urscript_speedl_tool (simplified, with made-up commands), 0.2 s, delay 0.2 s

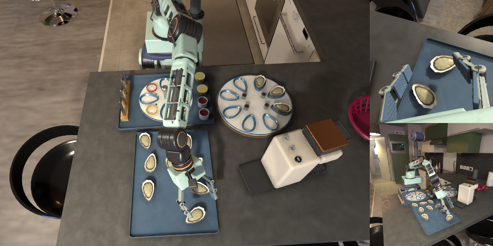R 45 888 243, 31 85 -42, -80 0 -59, 94. Base. Camera 973, -1 84 54, 100 1 0

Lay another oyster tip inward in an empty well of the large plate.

speedl(in_tool([0.000, 0.010, 0.000, 0.00, 0.00, 0.00]), a=5)
rq_move(82)
set_base([0.000, 0.000, 0.00])
